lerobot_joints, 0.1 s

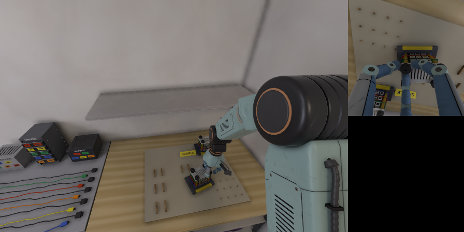R joints 7 23 117 2 35 -83, 429 -51 118, 1 0 -100, 26 97 1, 28, tips 0 -22 146, 19 10 147, -19 11 147. Torso joints 313. Base. Camera 56 195 734, 81 -14 -56, -17 -99 0
{"j1.pos": 7.0, "j2.pos": 22.6, "j3.pos": 116.7, "j4.pos": 1.6, "j5.pos": 35.2, "j6.pos": -83.3, "grip.pos": 19, "thumb_x.pos": 0.0, "thumb_y.pos": -21.6, "thumb_z.pos": 146.4, "index_x.pos": 19.2, "index_y.pos": 10.1, "index_z.pos": 146.9, "middle_x.pos": -19.2, "middle_y.pos": 11.1, "middle_z.pos": 146.9, "t1.pos": 313.2, "forward.pos": 0.0, "left.pos": 0.0, "turn_left.pos": 0.0}

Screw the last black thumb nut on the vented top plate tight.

{"j1.pos": 7.0, "j2.pos": 22.7, "j3.pos": 116.7, "j4.pos": 1.7, "j5.pos": 35.1, "j6.pos": -89.4, "grip.pos": 20, "thumb_x.pos": 0.0, "thumb_y.pos": -21.7, "thumb_z.pos": 146.4, "index_x.pos": 18.9, "index_y.pos": 11.4, "index_z.pos": 146.1, "middle_x.pos": -19.6, "middle_y.pos": 12.3, "middle_z.pos": 147.0, "t1.pos": 313.2, "forward.pos": -0.1, "left.pos": 0.1, "turn_left.pos": 0.0}
